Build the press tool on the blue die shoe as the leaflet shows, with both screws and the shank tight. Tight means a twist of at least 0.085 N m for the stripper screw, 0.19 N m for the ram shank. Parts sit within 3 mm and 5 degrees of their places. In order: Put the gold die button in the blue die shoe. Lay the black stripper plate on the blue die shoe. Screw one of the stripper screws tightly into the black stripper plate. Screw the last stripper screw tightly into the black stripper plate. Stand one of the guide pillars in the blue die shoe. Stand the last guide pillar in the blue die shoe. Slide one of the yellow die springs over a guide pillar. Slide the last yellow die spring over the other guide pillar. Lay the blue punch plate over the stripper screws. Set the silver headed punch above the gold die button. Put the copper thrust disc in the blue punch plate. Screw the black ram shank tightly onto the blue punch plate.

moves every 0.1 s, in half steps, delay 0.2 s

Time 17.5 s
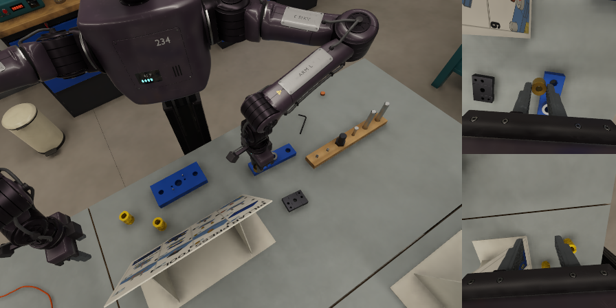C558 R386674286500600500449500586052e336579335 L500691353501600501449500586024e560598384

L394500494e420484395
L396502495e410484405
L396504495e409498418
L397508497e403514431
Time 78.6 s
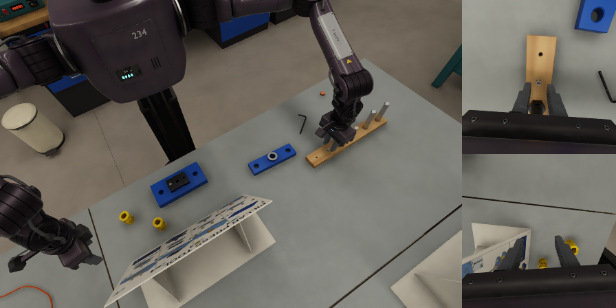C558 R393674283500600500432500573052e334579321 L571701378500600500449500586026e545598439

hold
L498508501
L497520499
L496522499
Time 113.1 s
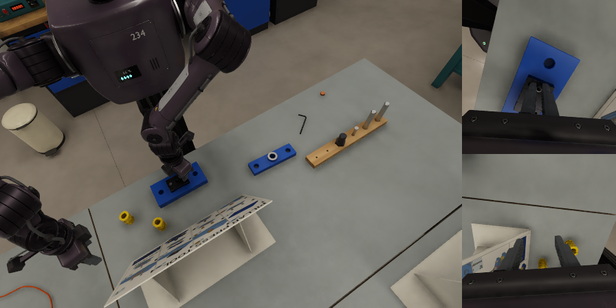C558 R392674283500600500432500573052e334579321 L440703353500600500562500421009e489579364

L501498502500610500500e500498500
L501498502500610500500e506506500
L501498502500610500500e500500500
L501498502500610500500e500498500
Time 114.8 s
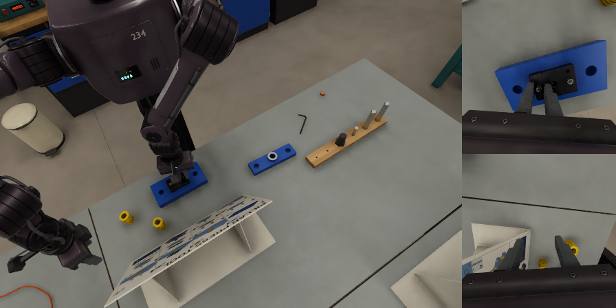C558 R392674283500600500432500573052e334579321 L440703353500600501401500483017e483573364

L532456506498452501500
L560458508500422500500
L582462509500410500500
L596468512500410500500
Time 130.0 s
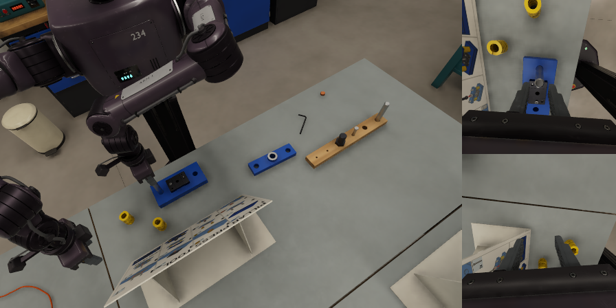C558 R393675284501600501432500573052e337579324 L421681342501600500449500586031e489583365

B489531501
B494517501
hold
hold
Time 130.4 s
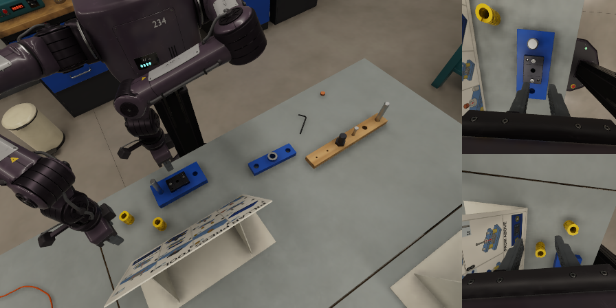C558 R408673298499600499431500573052e347579334 L435680356499600499449501586031e498583375

hold
hold
hold
hold
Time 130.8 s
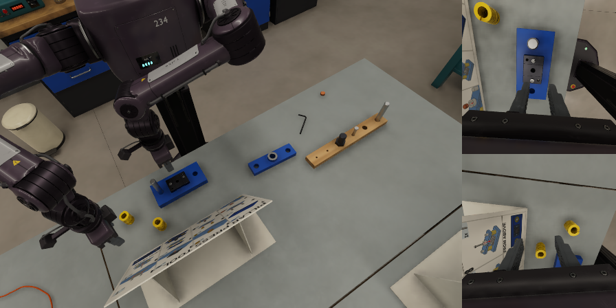C558 R404675295501600501432500573052e346579333 L432681352501600500449500586031e497583375

hold
L497500499
hold
L501500502500500500505
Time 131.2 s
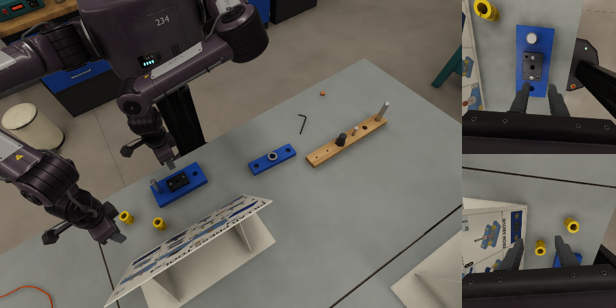C558 R406674297500600500431500573052e347579334 L434681354500600499449501586031e498583375

L516504509
L537510514
L561510521
L584506527
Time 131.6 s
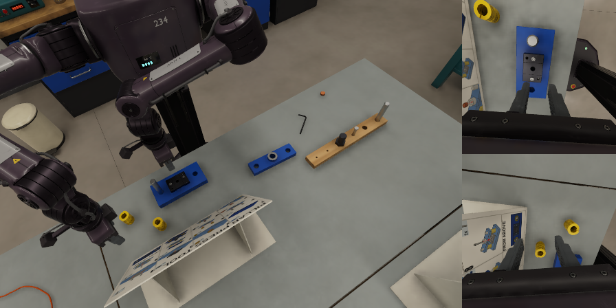C558 R405674296500600500432500573052e347579334 L435682354500600500449500586031e501583376

L596502531e583490536
L601498532e585484546
L604496535e584484555
L604494535
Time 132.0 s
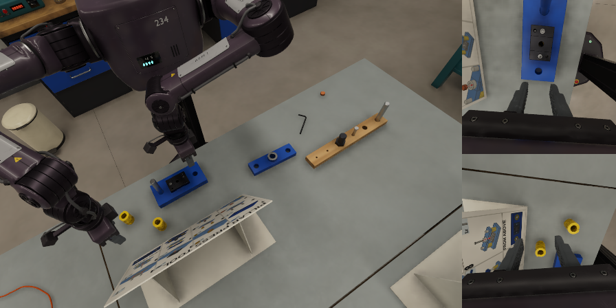C558 R406674296500600500432500573052e347579334 L454683360500600499449500586036e519581384

L604494535
L606494534
L605494532
L605492532e557490588
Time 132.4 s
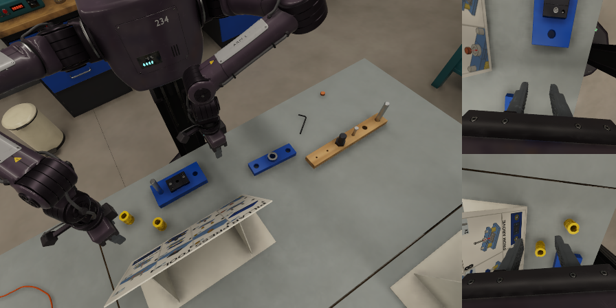C558 R406674296500600500432500573052e347579334 L477682367500600499449500586036e538579400

L603492533
L601492534
L604492535
L605492532e528508594
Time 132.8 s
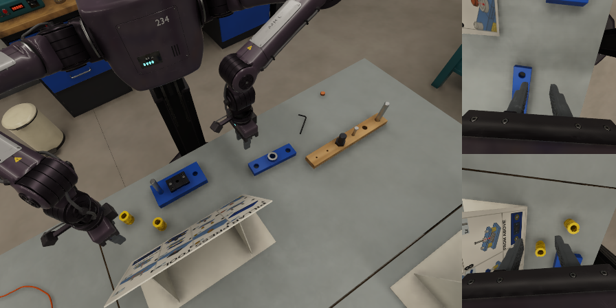C558 R406674296500600500432500573052e347579334 L500681373499600499449500586036e551578422

L605492532e519510589
L603492533e513516584
L603492533e506516576
L603492533501500497500e503520567
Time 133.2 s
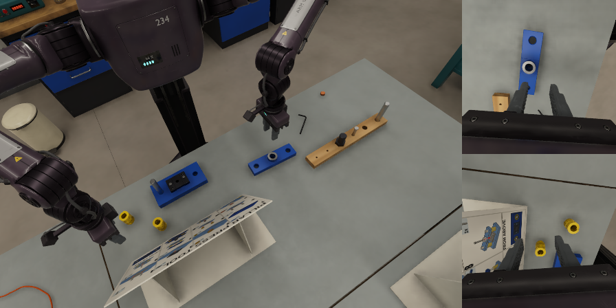C558 R406674296500600500432500573052e347579334 L523679380499600499449500586036e556581444

L601492534
L601492534
L603492533
L603492533
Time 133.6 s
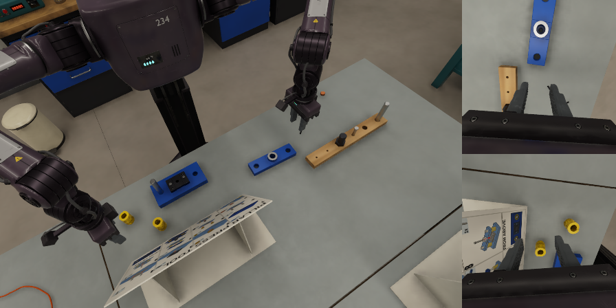C558 R406674296500600500432500573052e347579334 L546678387500600500449500586036e556587459

L603494531
L603494531
L601494532
L601494532
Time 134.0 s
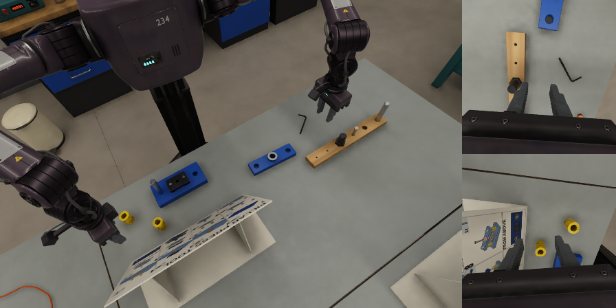C558 R406674296500600500432500573052e347579334 L569677394499600500449500586036e555591465

L603494531
L602494529
L602496529
L601500532
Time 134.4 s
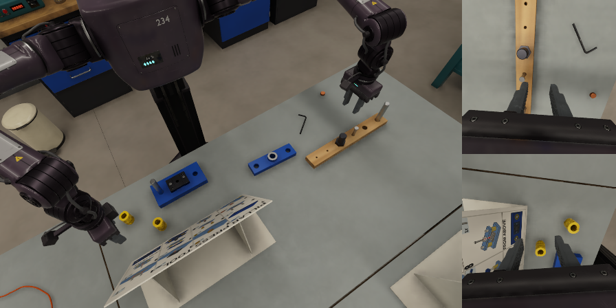C558 R406674296500600500432500573052e347579334 L592676401499600500449500586036e556590462

L596504529
L589510528
L569514520
L544518510
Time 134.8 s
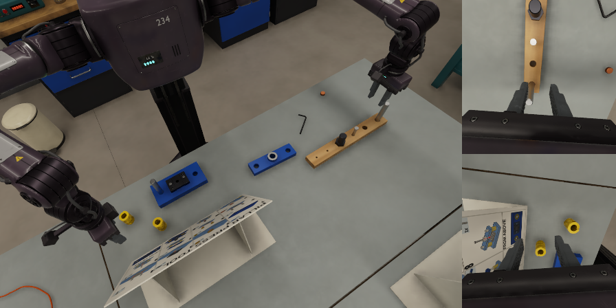C558 R406674296500600500432500573052e347579334 L615677408499600499449500586036e557589449

L520514503
L503504503
hold
hold
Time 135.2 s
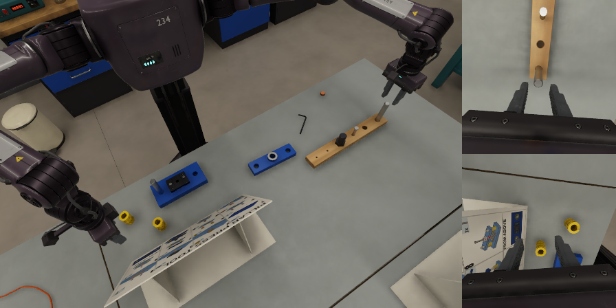C558 R406674296500600500432500573052e347579334 L624681410500600500449500586036e557592441

hold
hold
L496498499
L494498500
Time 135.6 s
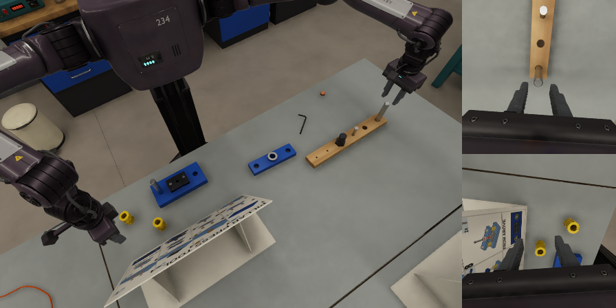C558 R406674296500600500432500573052e347579334 L624681410500600500449500586036e557592441

L492498501
hold
hold
hold
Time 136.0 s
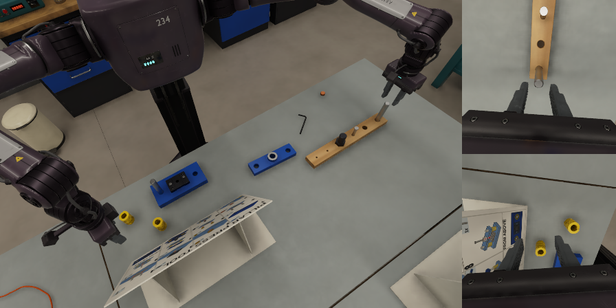C558 R406674296500600500432500573052e347579334 L623681410500600500449500586036e557592442

L496510499
L497524499
L498532501
L496534501502500499500
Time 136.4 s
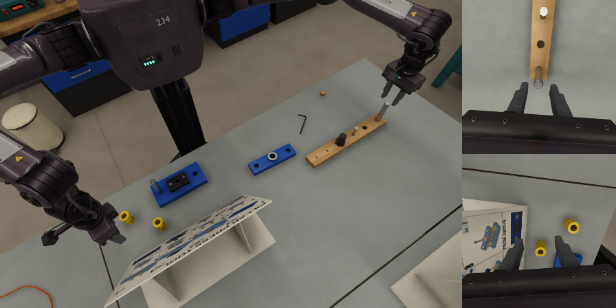C558 R406674296500600500432500573052e347579334 L623683410500600500449500586036e557593441

L494528502e499530479
L496522501500500500465e497528480
L495514504
L496502501
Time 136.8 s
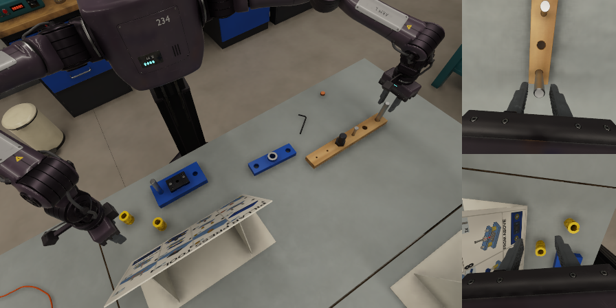C558 R406674296500600500432500573052e347579334 L624690410500600500448500586036e557598438

L496496501
hold
hold
hold
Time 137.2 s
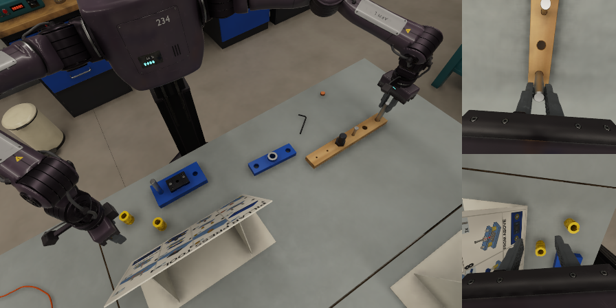C558 R406674296500600500432500573052e347579334 L624691410500600500449500586018e557599438

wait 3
L494496502
hold
hold
L494476502
L492456503
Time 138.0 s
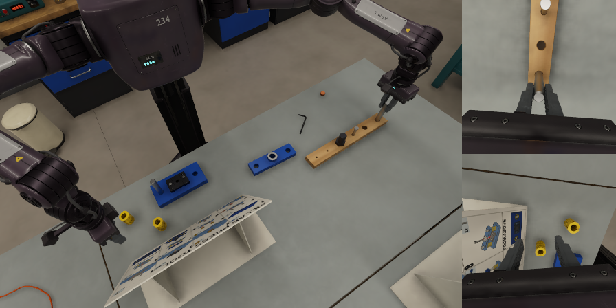C558 R406674296500600500432500573052e347579334 L624691410500600500449500586018e557599438

L487444498
L476440492
L449442478
L424446466
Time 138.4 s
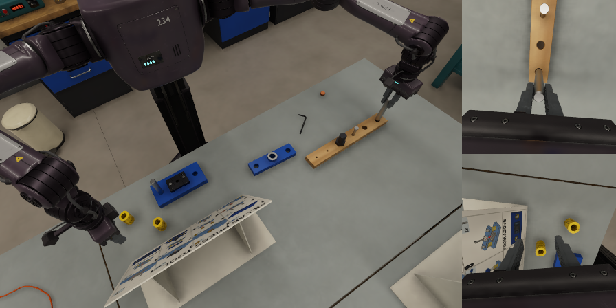C558 R406674296500600500432500573052e347579334 L622683409500600500449500586018e557593443

L408454457
L403466454
L400476453e497492520
L396480454e497486510
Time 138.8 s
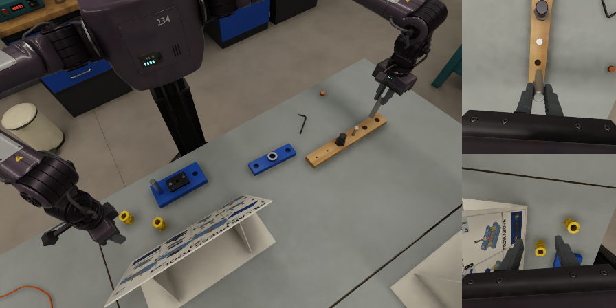C558 R406674296500600500432500573052e347579334 L606672401501600500449500586018e557590455

L395484457e498484501
L395488457e499486492
L394490460e500486483
L392492460
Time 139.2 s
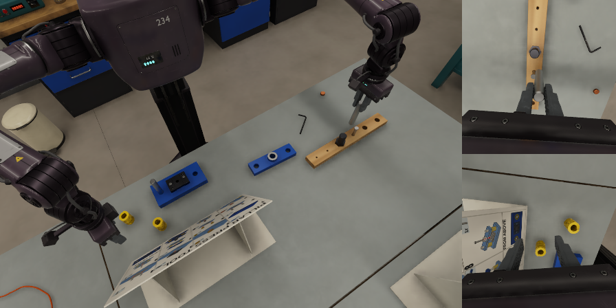C558 R406674296500600500432500573052e347579334 L584669391501600501449500586018e556588458

L393494462
L393496462
L392498465
L390498467e499480451
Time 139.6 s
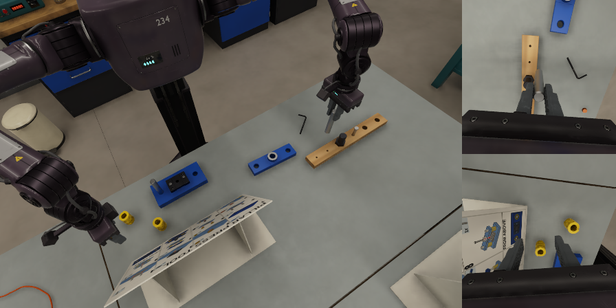C558 R406674296500600500432500573052e347579334 L561667382501600501449500586018e556586453

L391500469e497476444
L391502469e491468435
L392504471e484464427
L392502473e484474427
